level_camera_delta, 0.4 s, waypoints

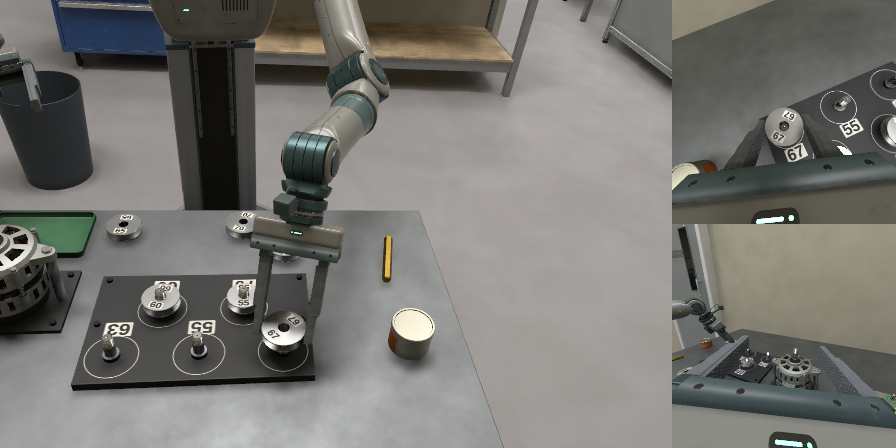R -514 461 792, 47 7 -88, -88 12 -46, 128. L -25 651 546, -9 85 -52, -98 0 17, 67. Camera 718, 5 63 78, 100 -8 0

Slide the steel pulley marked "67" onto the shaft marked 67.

R500500500500500500500 L500512501500500500490
